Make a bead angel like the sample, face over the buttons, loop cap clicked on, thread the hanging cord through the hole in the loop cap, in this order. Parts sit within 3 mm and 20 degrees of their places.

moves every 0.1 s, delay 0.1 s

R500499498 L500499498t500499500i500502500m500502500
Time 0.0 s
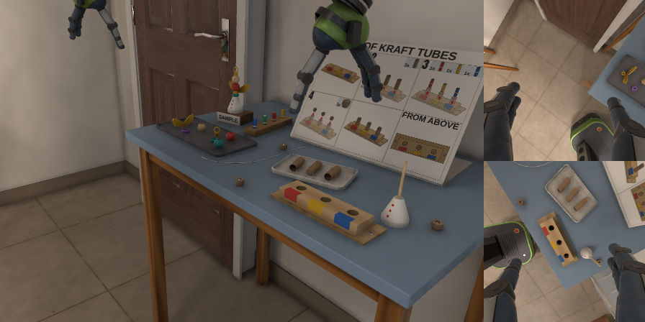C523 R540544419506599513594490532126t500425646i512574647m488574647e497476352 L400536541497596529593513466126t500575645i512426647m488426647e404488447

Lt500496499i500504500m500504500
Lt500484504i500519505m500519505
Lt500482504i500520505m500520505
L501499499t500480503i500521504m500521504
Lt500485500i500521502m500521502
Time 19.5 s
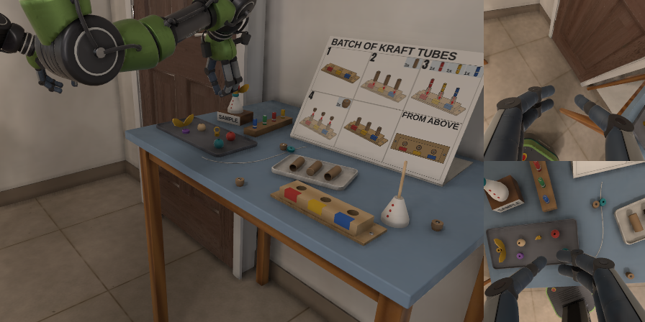C523 R492561496513598517563505422015t500465645i512497639m488497639e439524409 L369571552520581554597475502030t500524646i512477646m488477647e323528436

R530511494500520508500
R530510495501520507500
R529510495502520507500
R529511494502520507500
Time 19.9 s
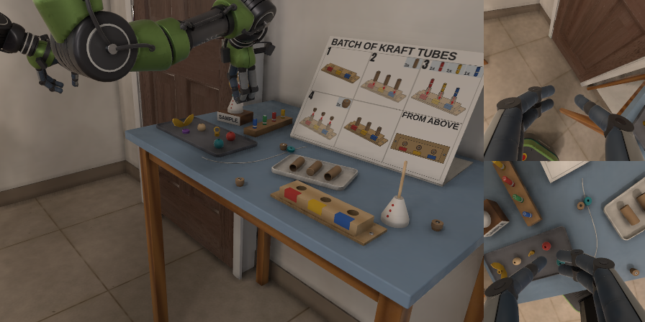C523 R502565494507599514542510410015t500465645i512497639m488497639e443523411 L370571552520581554597475502030t500524646i512477646m488477647e323528437

R529511494503520507500
R529511494503519506500
R530511494504519506500
R530512495504520506500
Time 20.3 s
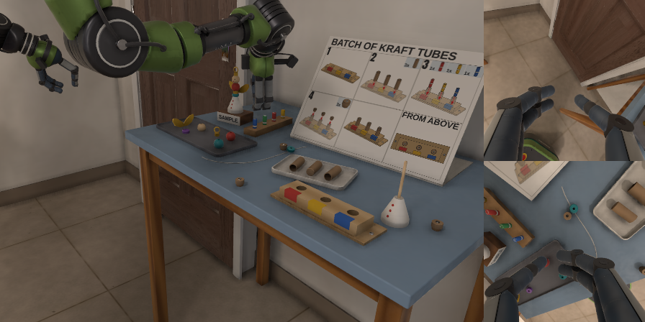C523 R513570492502599516517516403015t500465645i512497639m488497639e448521411 L370571552520581554597475502030t500524646i512477646m488477647e323528436

R529513494504520506500
R527514495505520505500
R526516494505519505500
R523519495505518504500
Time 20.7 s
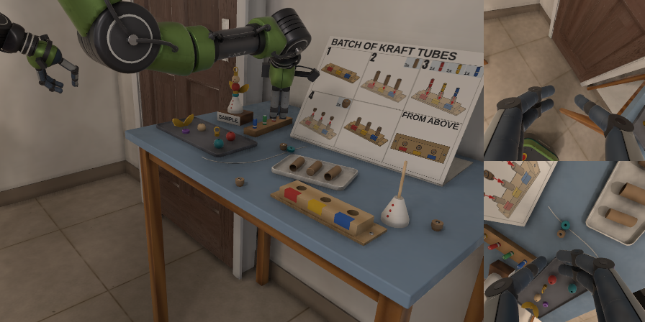C523 R524574491498598521492521403015t500465645i512497639m488497639e453519412 L370571552520581554597475502030t500524646i512477646m488477647e323528436

R517519496504512503500
R509517498502506501500
R503511498
hold
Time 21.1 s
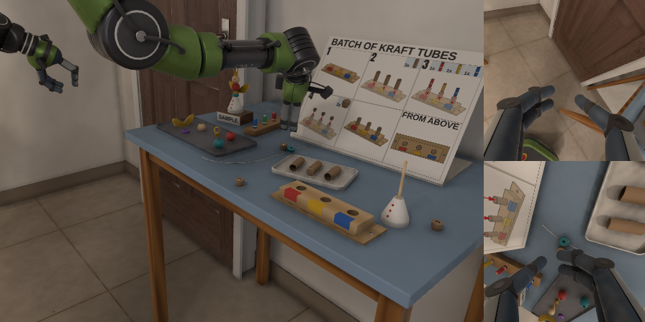C523 R530581490497597526475525406015t500465645i512497639m488497639e456518412 L370571552520581554597475502030t500524646i512477646m488477647e323528436

hold
hold
R500509499
R501519499
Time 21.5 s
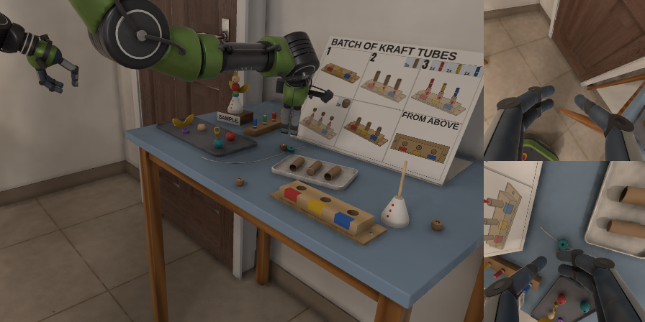C523 R531583490498597526475525406015t500465645i512497639m488497639e456518412 L370571552520581554597475502030t500524646i512477646m488477647e323528436

R501528499
R501528499
R499525499
R499519499
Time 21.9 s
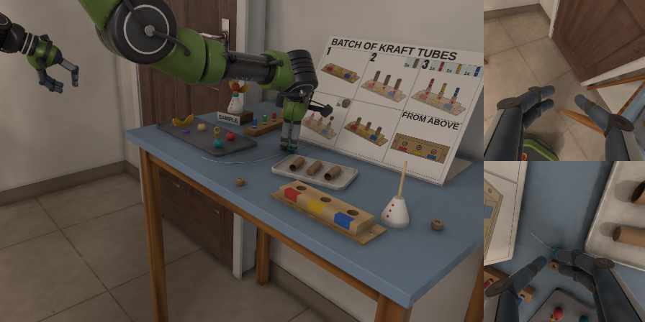C523 R531592490498597526475524406015t500465645i512497639m488497639e459516413 L370571552520581554597475502030t500524646i512477646m488477647e323528436

R499510500
hold
Ri500501501
Ri500502501
